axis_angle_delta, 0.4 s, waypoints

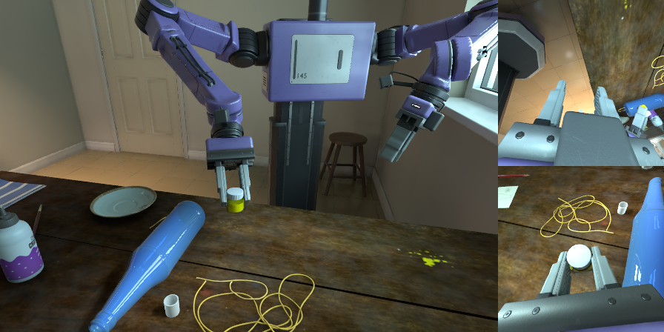R 594 -305 102, 74 6 -67, 8 -100 0, 33. L 520 43 150, -1 -38 -92, 69 -67 27, 46. Camera 1078 -325 375, -92 9 -39, 10 100 0

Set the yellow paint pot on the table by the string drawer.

right position: -2.4 16.4 -2.3; rotation: 0.02 0.00 1.00 13.4; gripper: 0.0
left position: 1.6 -2.0 -2.9; rotation: 0.59 -0.29 -0.75 11.9
